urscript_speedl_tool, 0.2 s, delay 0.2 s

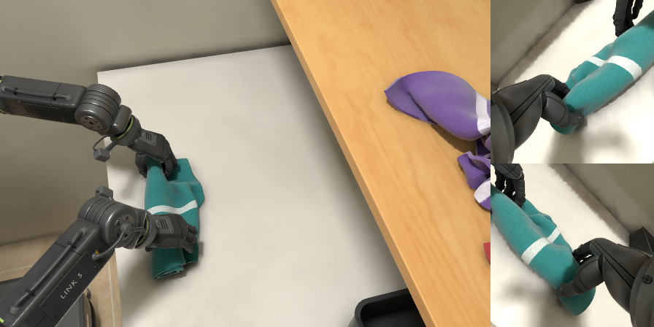R -120 811 406, -10 99 5, 91 7 40, 60, tips 12 3 106, 18 77 107, 3 75 107, -11 74 104, -25 75 92. L -163 824 572, -6 99 -9, -99 -7 -9, 24, tips 13 -21 105, 17 -58 105, 3 -57 105, -11 -52 102, -23 -53 92. Base. Camera 851, 3 81 59, 100 -4 0

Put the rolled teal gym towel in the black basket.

speedl(in_tool([0.000, -0.001, -0.047, 0.00, 0.00, 0.00]), a=5) # right
rq_move(20) # right
set_thumb([0.000, 0.000, 0.000]) # right
set_index([0.000, 0.000, 0.000]) # right
set_middle([0.000, 0.000, 0.000]) # right
set_ring([0.000, 0.000, 0.000]) # right
set_little([0.000, 0.000, 0.000]) # right
speedl(in_tool([0.000, 0.000, 0.000, 0.00, 0.00, 0.00]), a=5) # left
rq_move(192) # left
set_thumb([0.000, 0.000, 0.000]) # left
set_index([0.000, 0.000, 0.000]) # left
set_middle([0.000, 0.000, 0.000]) # left
set_ring([0.000, 0.000, 0.000]) # left
set_little([0.000, 0.000, 0.000]) # left
set_base([0.000, 0.000, 0.00])
